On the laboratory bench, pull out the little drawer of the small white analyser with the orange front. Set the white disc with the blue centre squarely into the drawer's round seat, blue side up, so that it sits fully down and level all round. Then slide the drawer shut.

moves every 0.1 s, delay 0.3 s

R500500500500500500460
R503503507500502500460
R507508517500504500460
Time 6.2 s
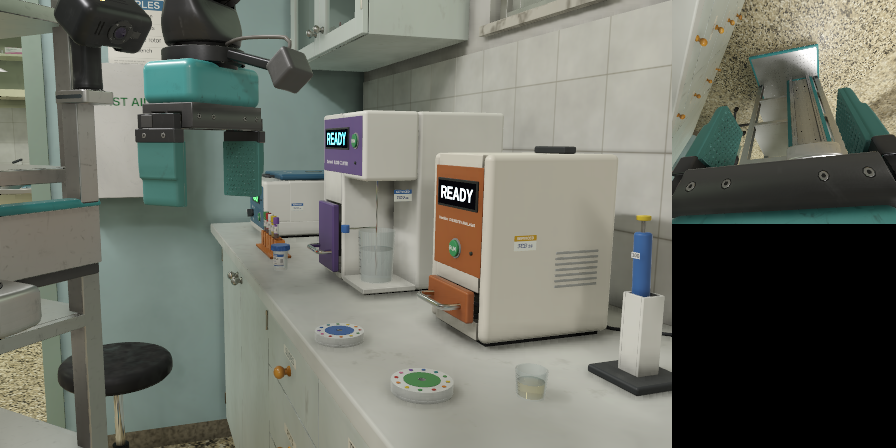C508 R471511379500600500454500411094e404430406

R512515530500507500462
R516520540500509500500
R519522547500511500500
R520523549500512500500
R520523548500511500500
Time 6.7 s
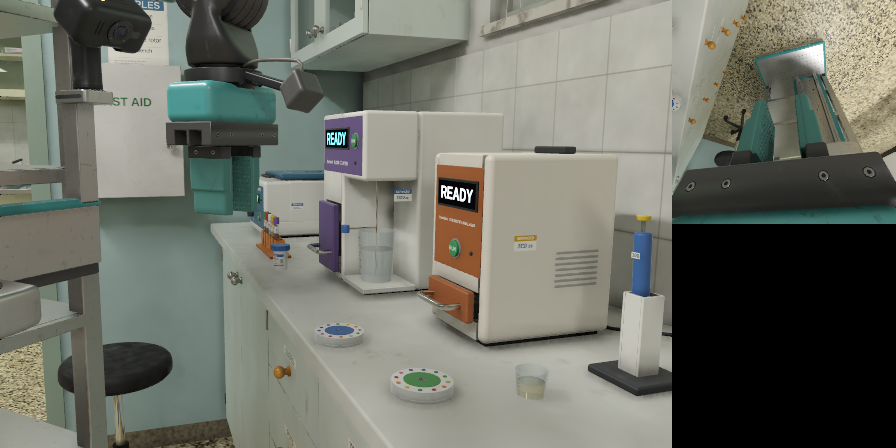C508 R476516391500600500446500416024e408431408

R520524548501511500500
R520524549501511499500
R520523549500512499500
R520523548500512500500
R521525549501512500500
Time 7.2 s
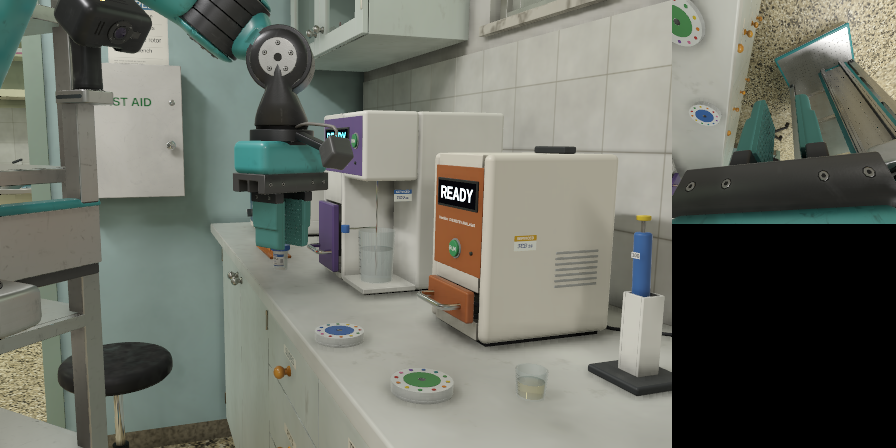C508 R487529417500600500430500429024e422436415

R520526547501511499500
R520527547500511499500
R519529546500512500500
R519530545501513500500
R517532541501512499500
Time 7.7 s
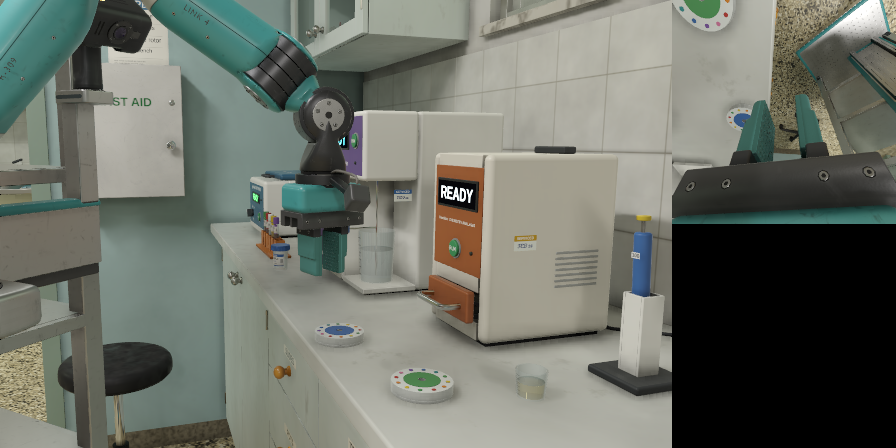C508 R497543443500600499416500446024e437446427

R516536538500512499500
R511533526500510500500
R507527514501508500500
R503516505
hold
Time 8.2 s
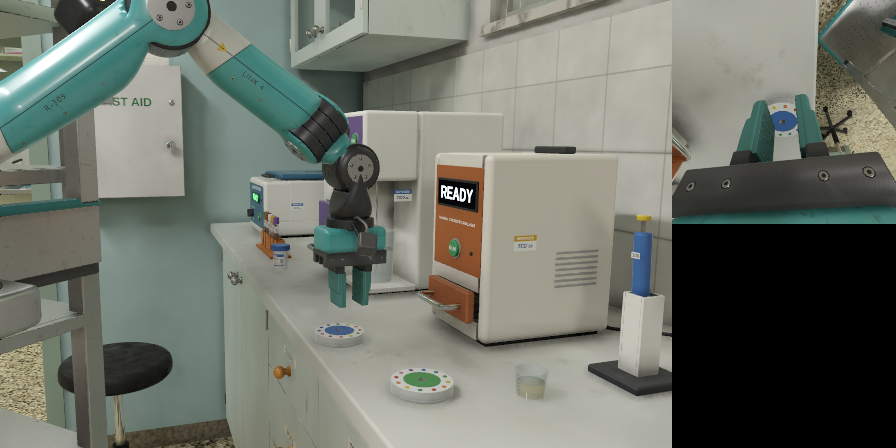C508 R506561463499600499406499466024e449462440

R500501500500500499500
hold
hold
R500506499
R501518497
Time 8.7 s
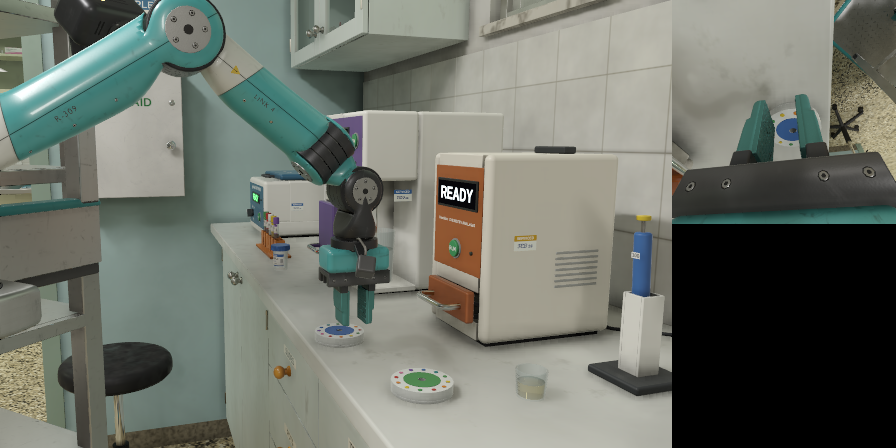C508 R506565465500600500405500469024e451465441

R500525498
R499523501500501500500
R497515508
R495507515
R492501524
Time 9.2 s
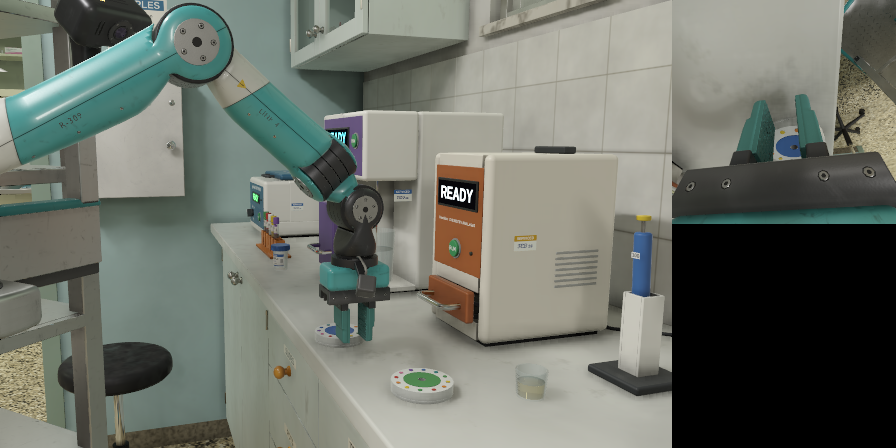C508 R506575464500600500405500470024e454470442

R491500529
R490500533
R490500532
R491499529
R492500525
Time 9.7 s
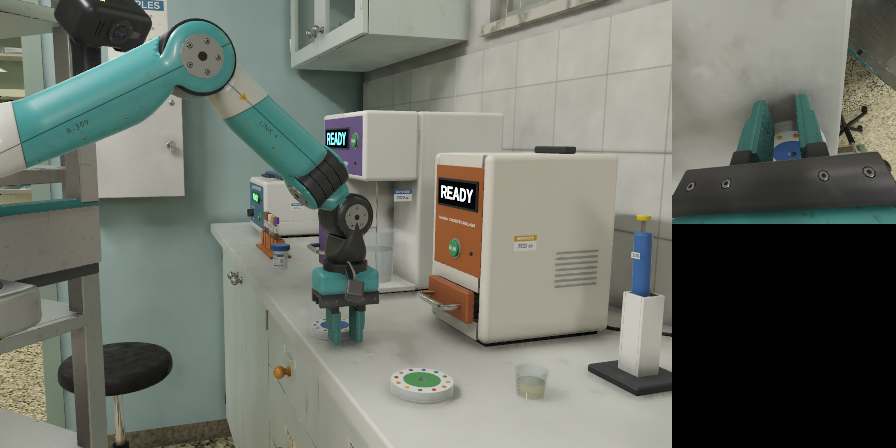C508 R502575477500600500405500470024e452472450

R495500516
hold
hold
hold
hold
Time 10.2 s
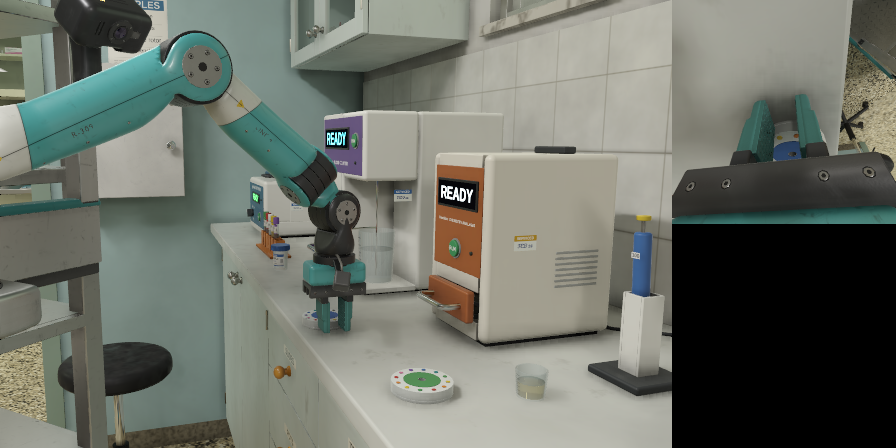C508 R499575488500600500405500470024e450474456

R502489498501500497500
R504478496502500493500
R511470495504500489500
R520469495505500486500
R533473495505500485500
R543481496504499485500
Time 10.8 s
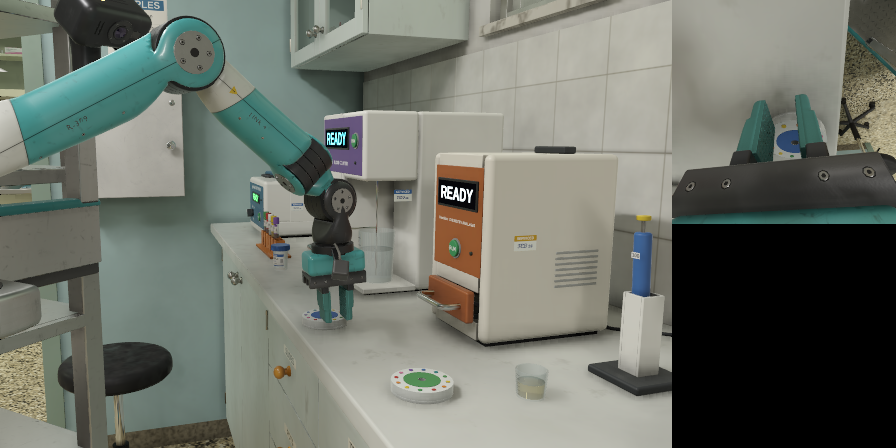C508 R501568486510599503405510470024e446467453

R550486496504500484500
R551487496505500484500
R546492497505500486500
R539499499504500489500
R529511502502500493500
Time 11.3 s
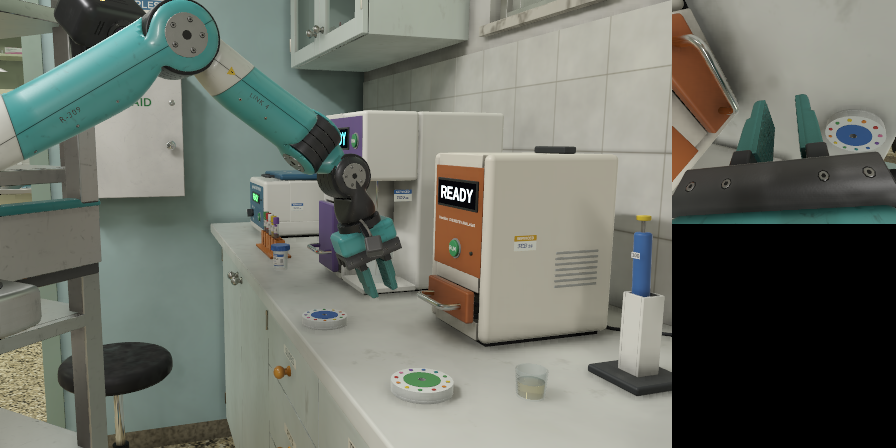C508 R527556484540591513413542473024e448466449

R522521503501500496500
R515521504
R510517503
R504508502
R501503501
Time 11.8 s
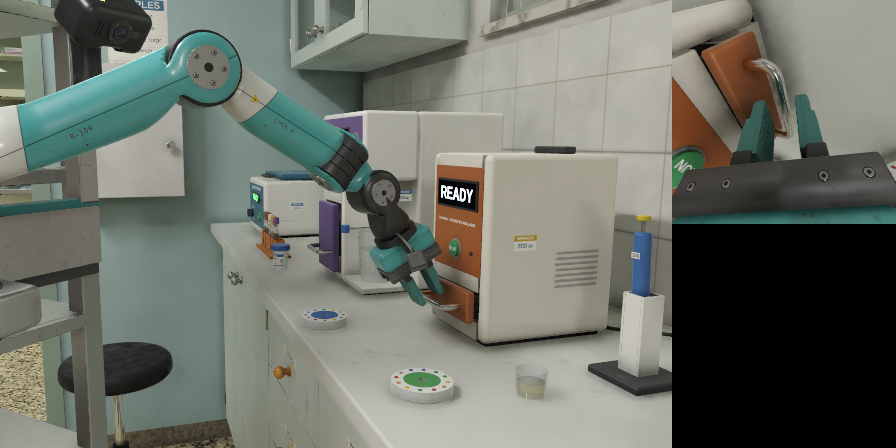C508 R539563485548587515417550474024e456477449

hold
hold
R499500500500500500476
hold
hold
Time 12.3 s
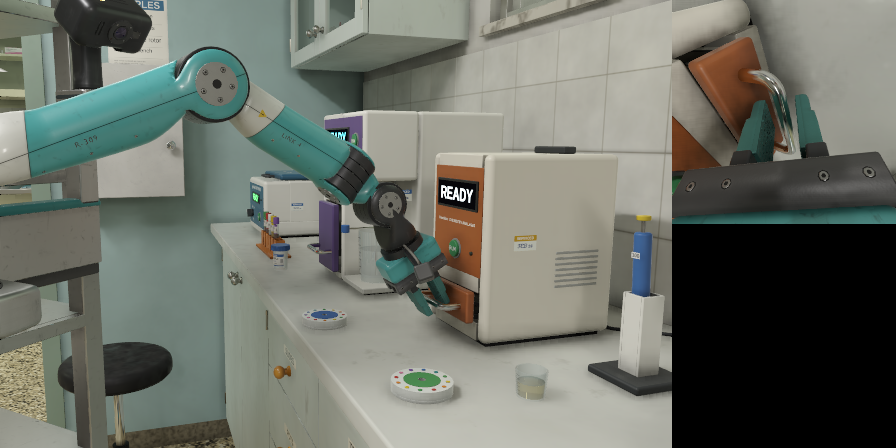C508 R540565485548587515418550474021e457480449

hold
R499500500
R491500497
R481500494
R469500491
R462500488500501501500
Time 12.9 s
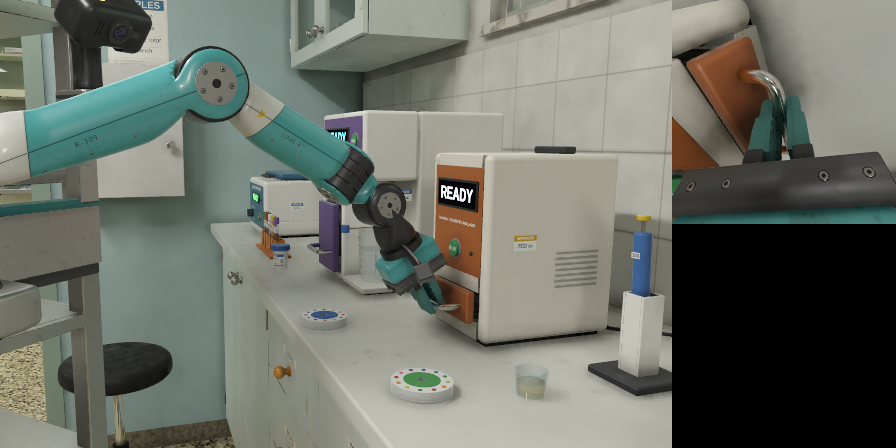C508 R539565485548586515418550473010e456479449

R457500487
R456500486
R459500487
R466500489
R474500492
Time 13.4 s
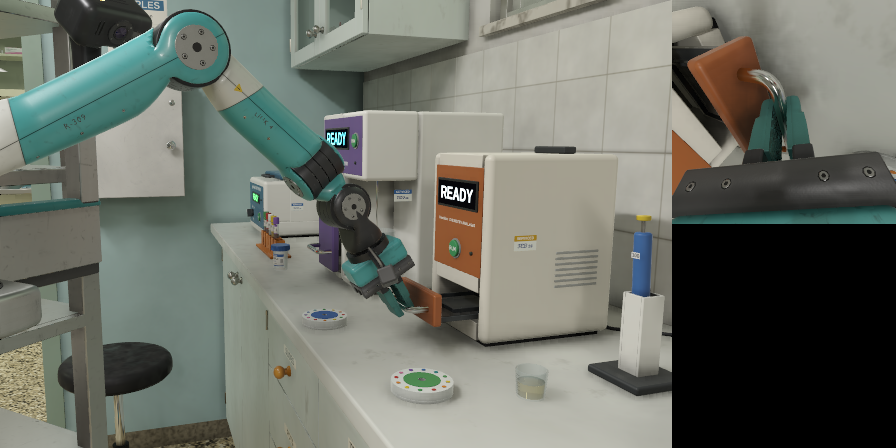C508 R519565478549586516418551473010e448464447

R483500495
R491500498
hold
hold
R498500500501501501515
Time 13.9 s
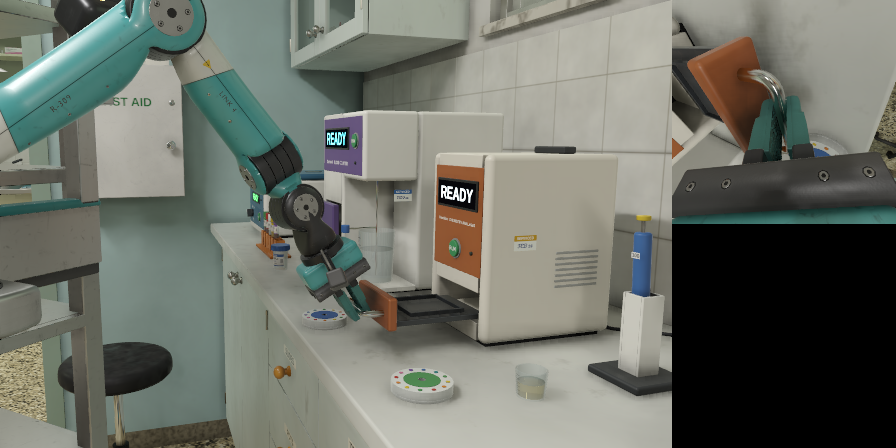C508 R508565475548586515418551473010e443458446

hold
hold
hold
R498494500500500501500
R492485500499499501500
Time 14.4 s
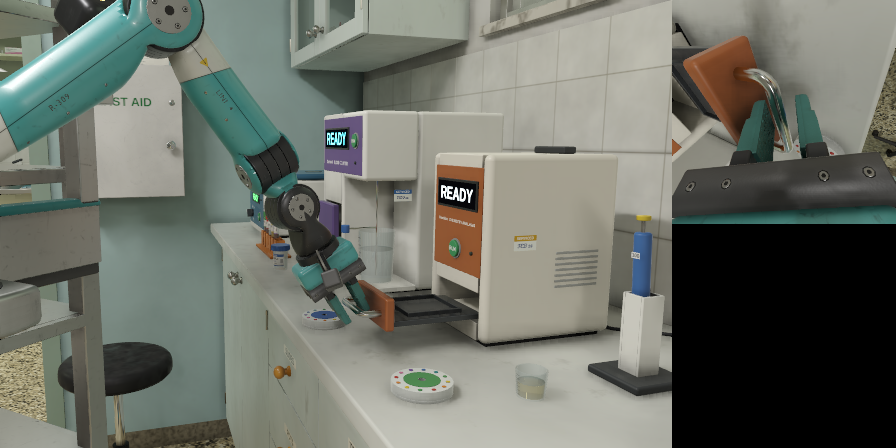C508 R507565475548586516418550473024e443458446

R488481503498497503500
R488483510496493506500
R490487518494490508500
R490489524493488510500
R490491526493487511500
R490492528493487512500
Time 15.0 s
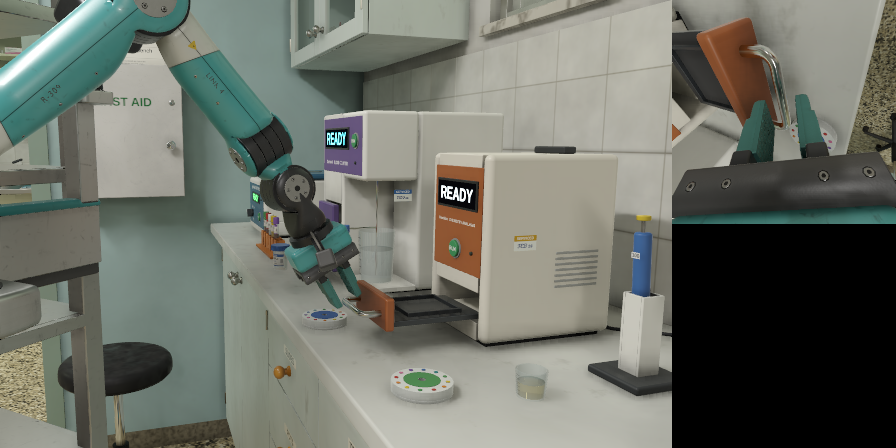C508 R503558477541590515417544466024e437453446

R491492526493487512500
R491491527492487512500
R491491526492487512500
R491492525493487511500
R492493519495489509500
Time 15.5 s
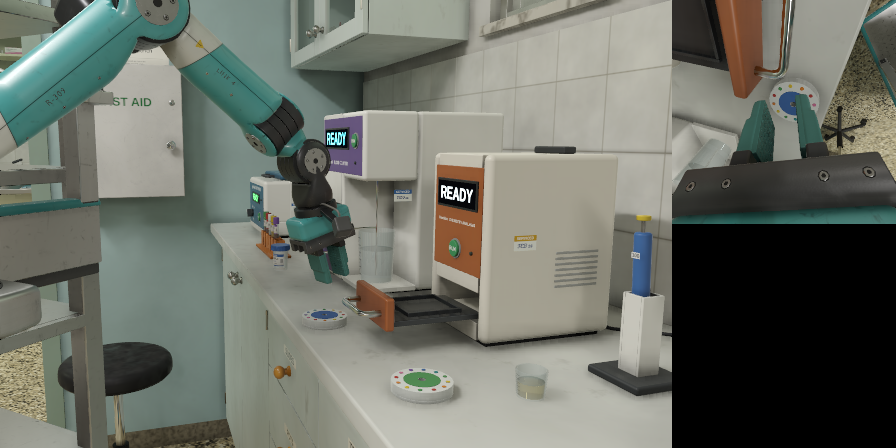C508 R497552493516598508422518440024e438457452

R493495515496492507500
R497497508497496504500
R499499503
hold
hold
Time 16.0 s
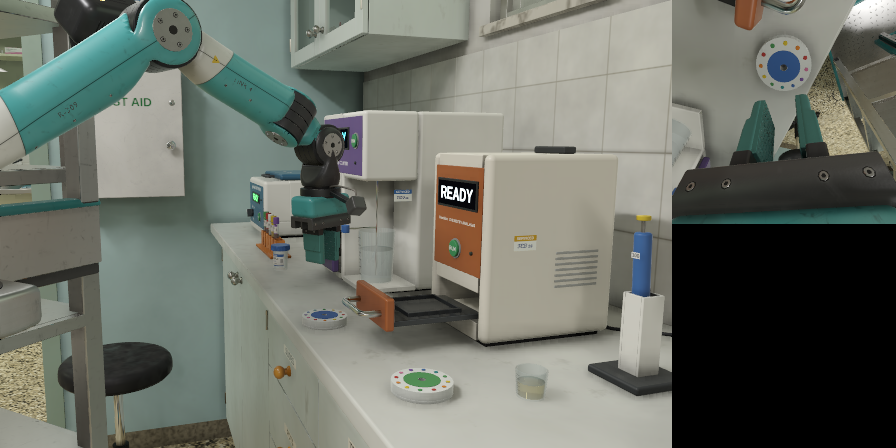C508 R493549502500600500433500426024e439463458

R500513500500500500540
R501527500500500500540
R501539500500500501540
R500541500500500500540
R500539500500500500528
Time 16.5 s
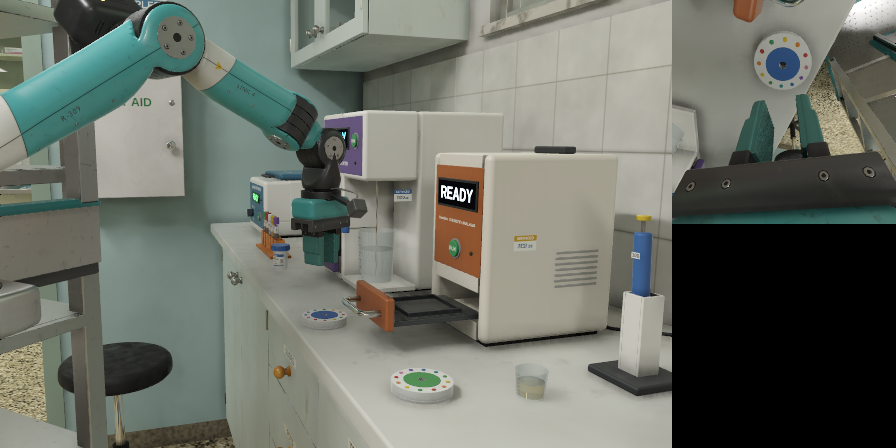C508 R493555502500600500433500426048e441466460

R500531500
R501523500
R500516500
R500508500
R500502500
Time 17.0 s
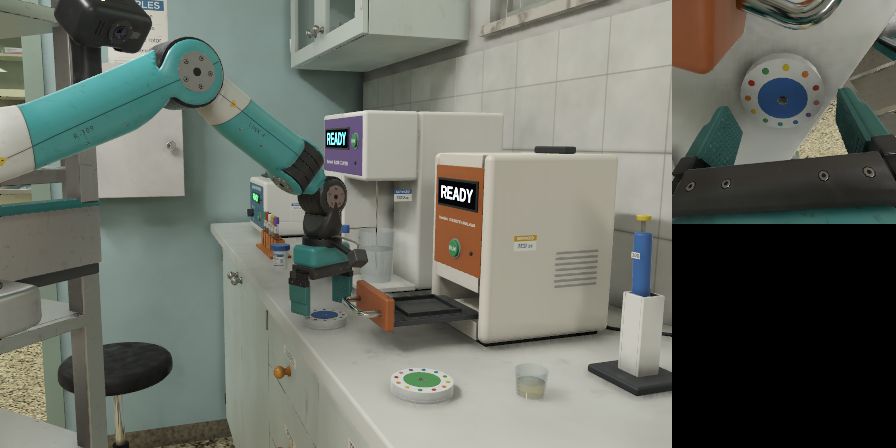C508 R494574502500600500433500426094e445476463

hold
hold
R500500500500500500478
hold
hold
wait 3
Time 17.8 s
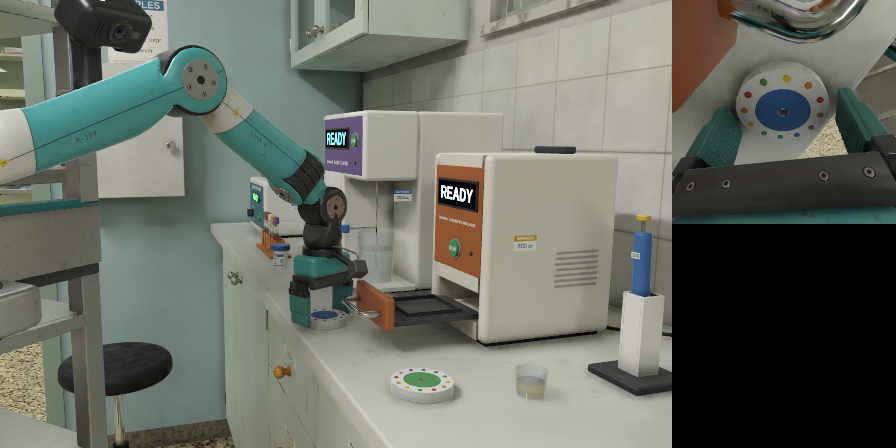C508 R493575502500600500433500426093e446477463

R500493500500498500500
R500481500500495500492
R500467500500491500500
R500456500500488500500
R503452498500485500500
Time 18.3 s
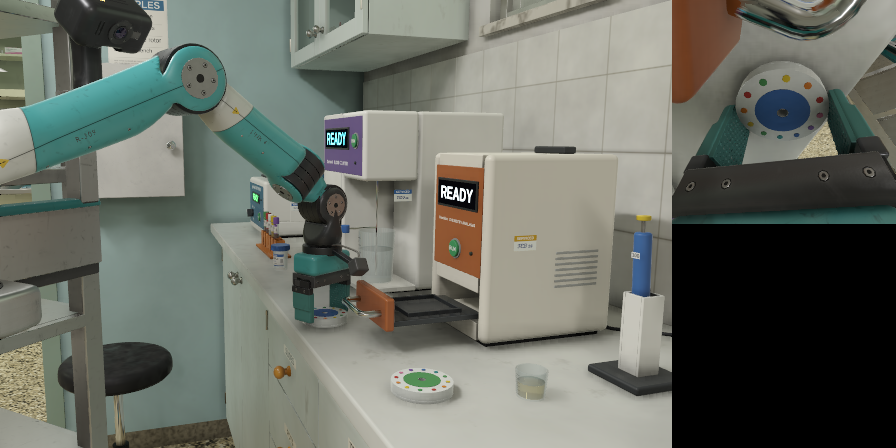C508 R494570502500600500437500423079e445475463

R507458496500484500500
R516470491500484500500
R525481486500483500500
R533491482500482500500
R536496481500481500500
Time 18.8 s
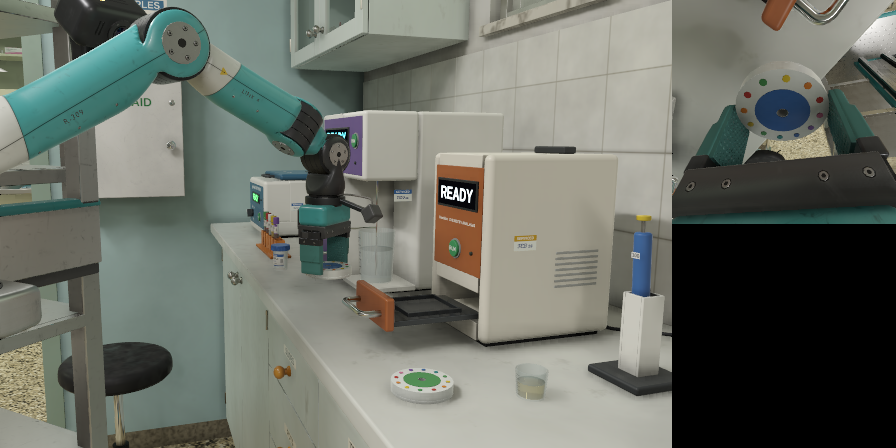C508 R498549500500600500461500408079e442465458

R538499480500481500500
R537500481500481500500
R536503482500481500500
R534507483500481500500
R531513486500481499500
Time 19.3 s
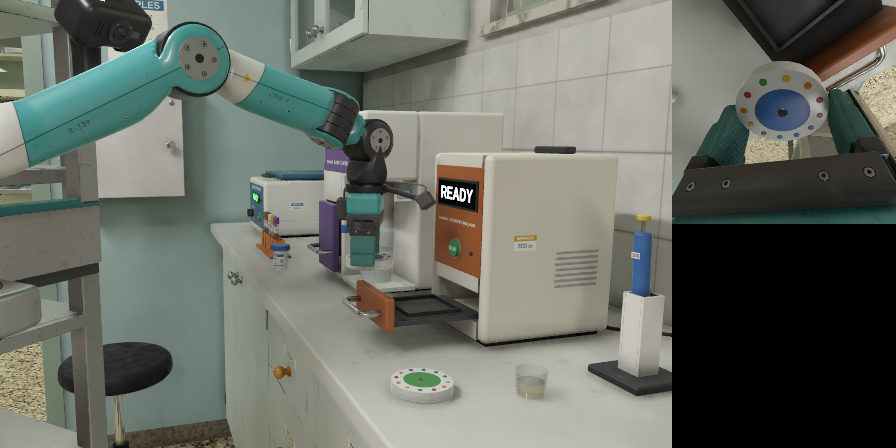C508 R516547490500600500492500400079e452474452

R527519490500482499500
R522521493500485500500
R514518496500489500500
R507511499500494499500
R503505500
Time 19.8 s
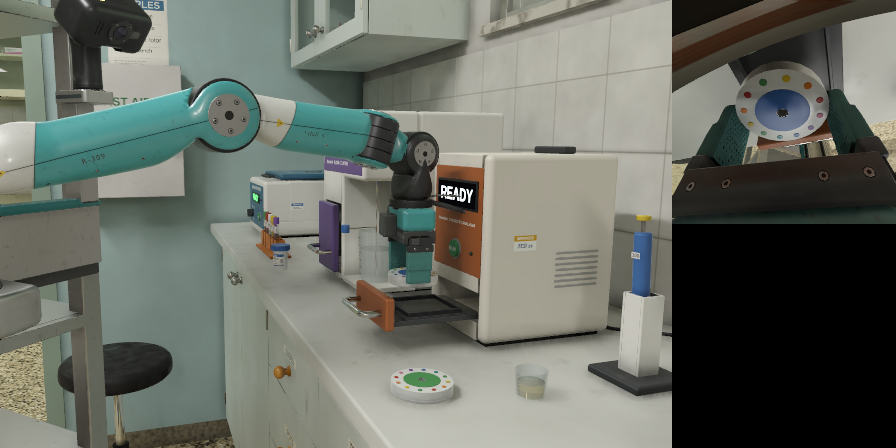C508 R532555484499600500525500403079e462495450

hold
hold
hold
R500506500
R500512500
R500513500
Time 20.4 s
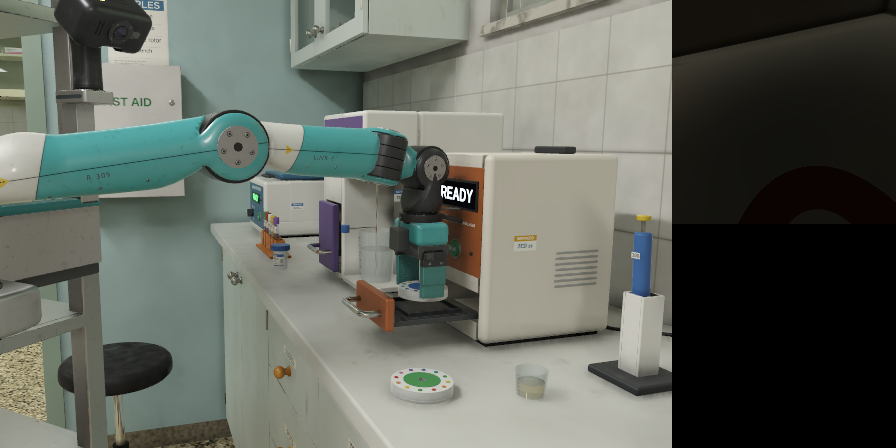C508 R534558483500600500530500405079e463499450

R500509501
hold
R500501500
hold
hold
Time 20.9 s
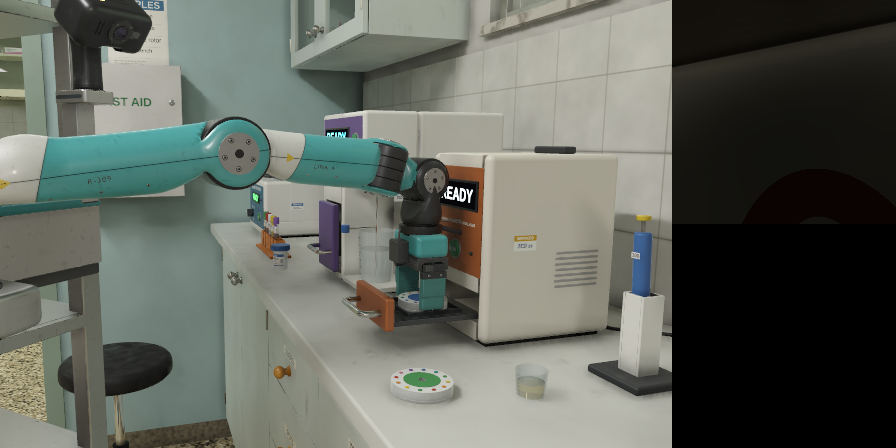C508 R533563483500600500530500405079e463502450

R500500500500499500510
R500500500500499500509
R500500500500500500500
hold
R498494499
R495483498
R489476495500500499500
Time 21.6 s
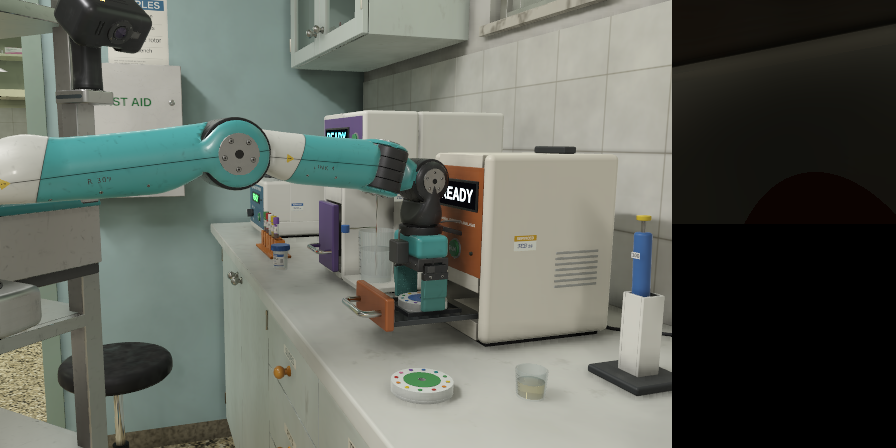C508 R534563483500600500531500405088e463502450

R481476490501500498500
R472481485501500497500
R466490480501500495500
R460496476502500494500
R458499473502500494500
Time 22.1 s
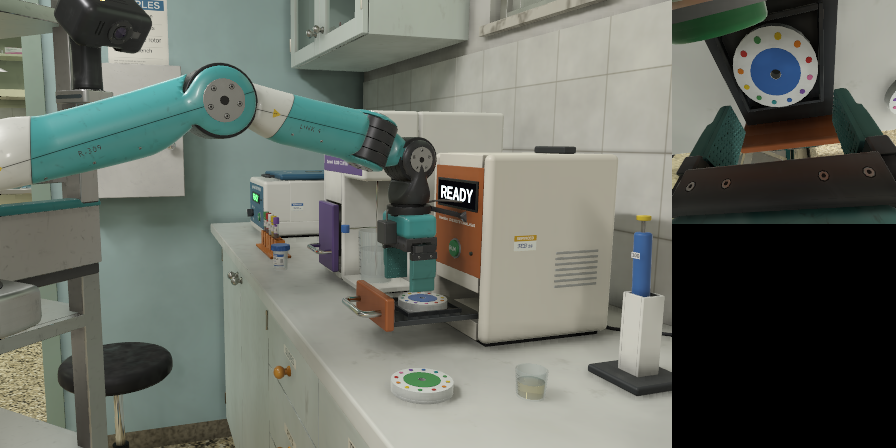C508 R524552478504600501531500405088e457479447

R457502473502500495500
R462507478501500496500
R471516483501500497500
R483527490501500498500
R492533495
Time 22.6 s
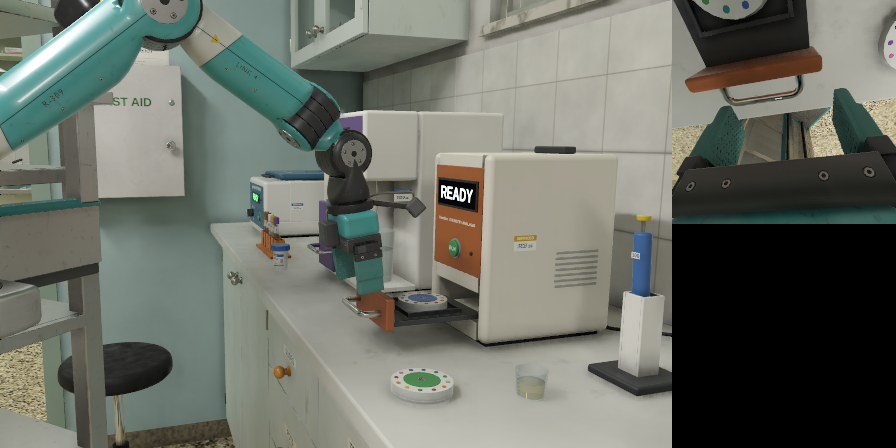C508 R505552466515599505531500405088e442454439

R503527500
R511516503
R519507506
R525502509
R535500512
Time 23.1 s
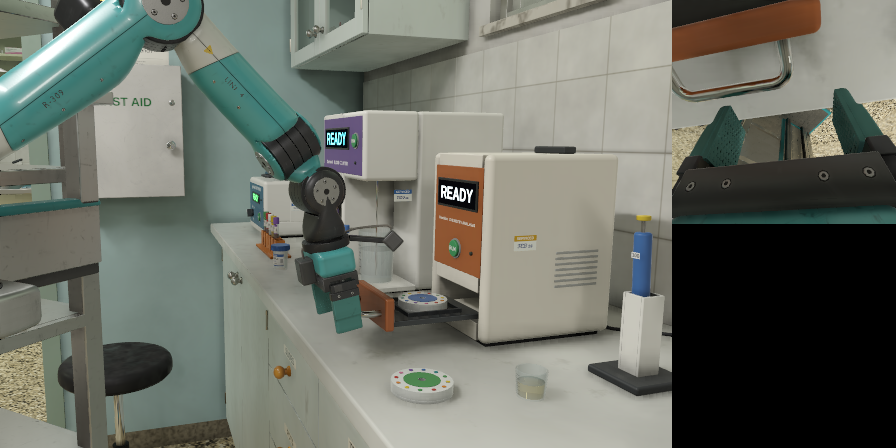C508 R502566464516598506531500405088e446459440

R543500514
R547499515
R545499515
R540500513
R531500510
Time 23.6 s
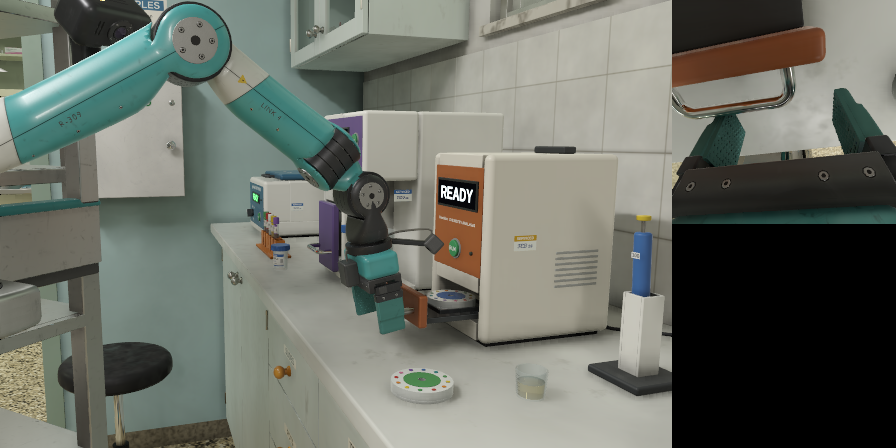C508 R521566470516599506531500405088e455471443

R521500507
R514500505
R507499502
R503499501
hold
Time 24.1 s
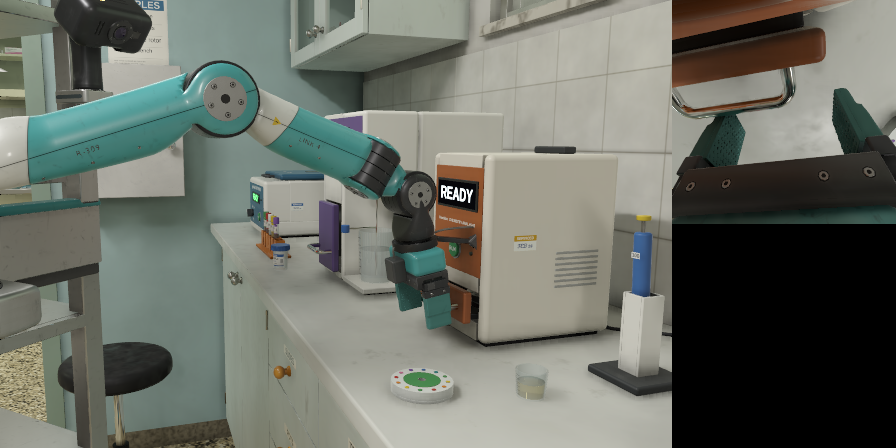C508 R536566475516599506531500405088e461486445

hold
R494497498
R485493495
R475485492
R472479491
R472474491
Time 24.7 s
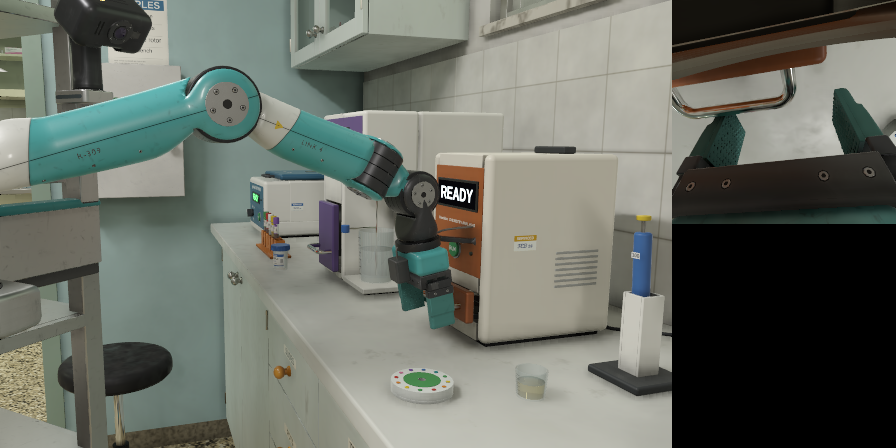C508 R533565474516598506531500405088e460482444

R476474493
R482479495
R488487496
R494494498
hold
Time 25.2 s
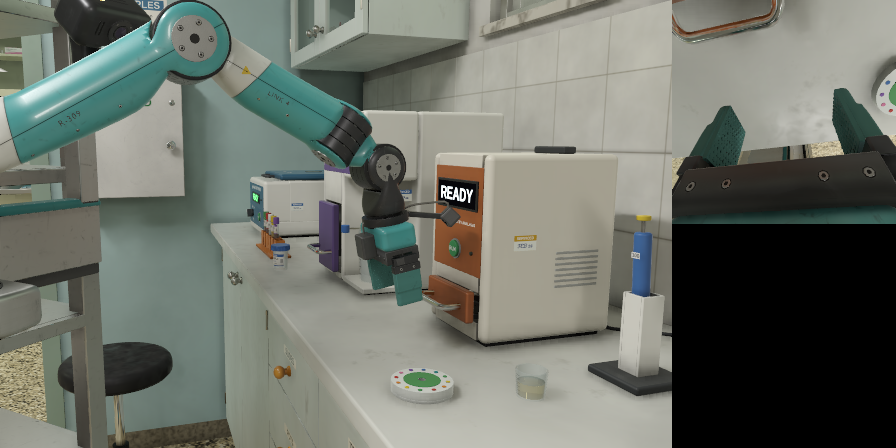C508 R520553470517598506531500405088e450464441

R500500500
hold
hold
hold
hold
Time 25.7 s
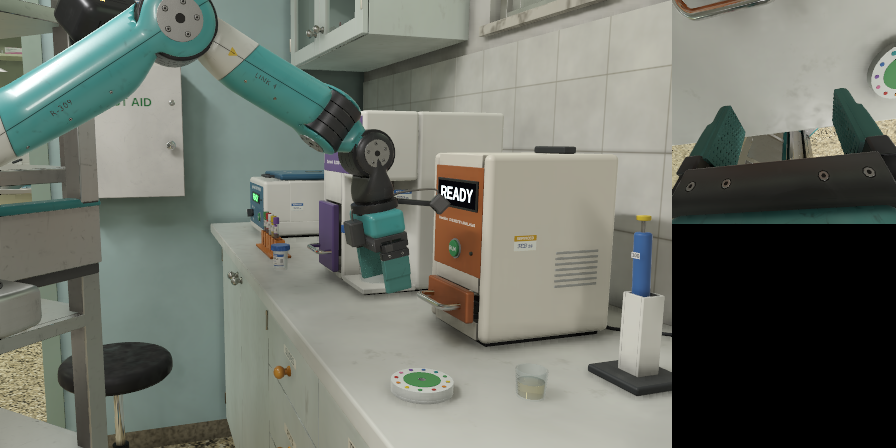C508 R519551470516598506531500405088e449462441

hold
hold
hold
hold
hold
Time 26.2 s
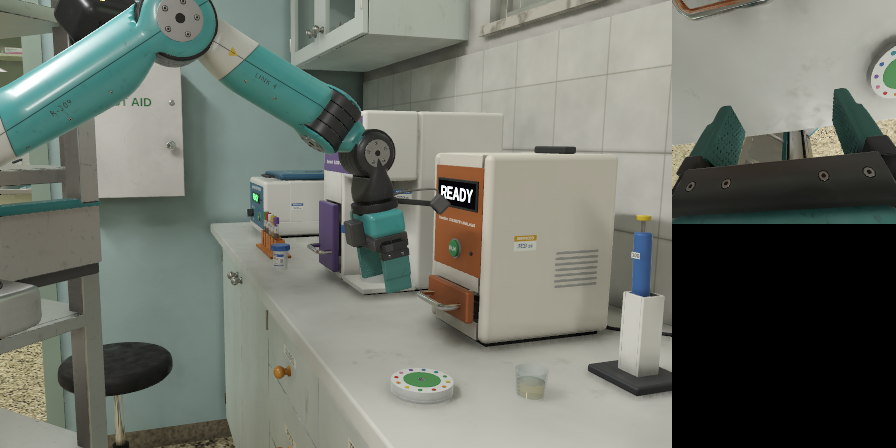C508 R519551469516598506531500405088e449462441

done
